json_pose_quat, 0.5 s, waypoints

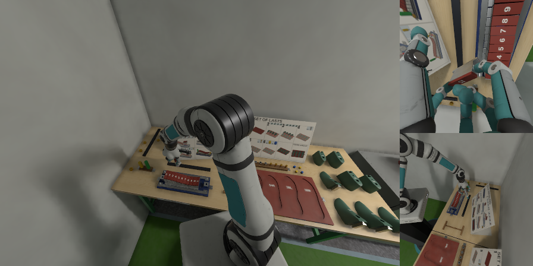R 535 218 944, 16 4 -99, -22 98 0, 81, tips 0 -108 138, 34 -10 148, -9 -13 117, 13 -18 90, -34 -11 148. Base. Camera 23 169 1634, 70 -16 -69, -23 -97 0
{"arm": {"position": [0.535, 0.218, 0.944], "rotation": [0.084, -0.111, 0.990, 0.008], "gripper": 0.081, "thumb": [0.000, -0.108, 0.138], "index": [0.034, -0.010, 0.148], "middle": [-0.009, -0.013, 0.117], "ring": [0.013, -0.018, 0.090], "little": [-0.034, -0.011, 0.148]}, "base": [0.000, 0.000, 0.000]}

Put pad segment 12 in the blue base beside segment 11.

{"arm": {"position": [0.443, 0.122, 0.933], "rotation": [0.093, 0.100, 0.991, -0.011], "thumb": [0.000, -0.107, 0.137], "index": [0.018, -0.009, 0.142], "middle": [-0.010, -0.014, 0.113], "ring": [0.012, -0.017, 0.093], "little": [-0.018, -0.009, 0.142]}}
